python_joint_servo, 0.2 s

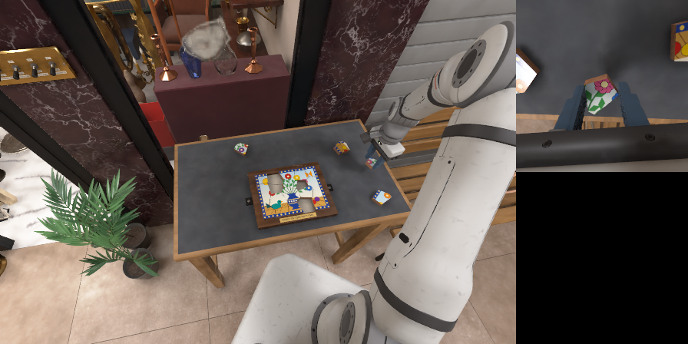R joints -4 42 102 0 36 -131, 605 40 66, 1 0 -100, 71 71 1, 37. Torso joints 501. Base. Head 26 57. Camera -13 181 739, 49 24 -84, 44 -90 0
arm.servo_j([-0.073, 0.725, 1.780, -0.004, 0.626, -2.278])
arm.gripper.move(0.037)
torso.move(0.501)
base.move(0.000, 0.000, 0.000)
head.move(0.460, 0.988)

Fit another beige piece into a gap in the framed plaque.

arm.servo_j([-0.120, 0.681, 1.845, -0.008, 0.606, -1.977])
arm.gripper.move(0.032)
head.move(0.457, 0.988)
